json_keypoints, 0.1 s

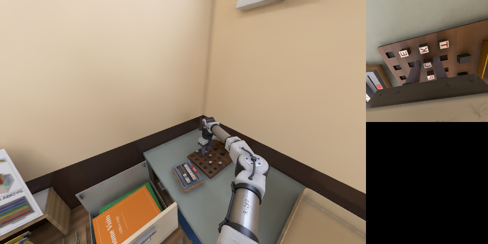R 900 108 839, 1 0 -100, 84 -54 1, 32. Base. Camera 255 32 1424, 82 30 -49, 35 -94 0
{"arm": {"points": [898.6, 108.1, 959.0, 877.6, 121.9, 838.8, 921.4, 94.0, 839.2]}, "base": [0.0, 0.0, 0.000]}

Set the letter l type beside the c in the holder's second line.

{"arm": {"points": [898.5, 108.2, 959.2, 890.9, 113.5, 839.2, 907.7, 102.8, 839.3]}, "base": [0.1, 0.0, 0.000]}
